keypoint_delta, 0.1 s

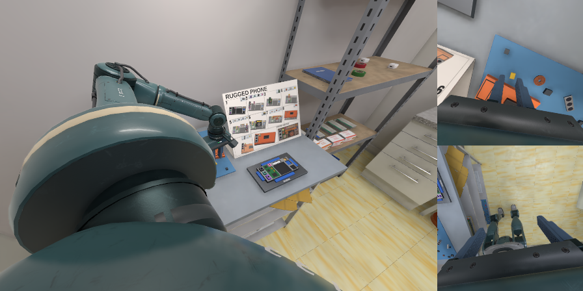R 322 193 -36, 0 100 0, 53 0 -85, 110. L -8 510 475, 0 100 0, -84 0 -55, 24. Base. Head 58 43. Camera 563, 0 68 73, 100 0 0

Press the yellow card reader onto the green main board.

R500500500 L495507501500500500500500500 B500500500
